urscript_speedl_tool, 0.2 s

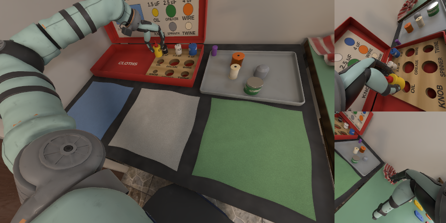R 354 112 51, 0 100 0, 34 0 94, 81, tips 13 -10 103, 18 89 104, 3 90 105. L -104 293 510, 0 100 0, -88 0 -47, 25, tips 13 -19 104, 18 -57 105, 3 -57 105. Base. Head 38 42. Camera 384, -17 83 54, 98 20 0

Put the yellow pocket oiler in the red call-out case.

speedl(in_tool([0.000, 0.000, 0.000, 0.00, 0.00, 0.00]), a=5) # right
rq_move(0) # right
set_thumb([0.000, 0.000, 0.000]) # right
set_index([0.000, 0.000, 0.000]) # right
set_middle([0.000, 0.000, 0.000]) # right
speedl(in_tool([-0.012, 0.002, 0.079, 0.00, 0.00, 0.00]), a=5) # left
rq_move(221) # left
set_thumb([0.000, 0.000, 0.000]) # left
set_index([0.000, 0.000, 0.000]) # left
set_middle([0.000, 0.000, 0.000]) # left
set_base([0.000, 0.000, 0.00])
set_head([0.00, 0.00])
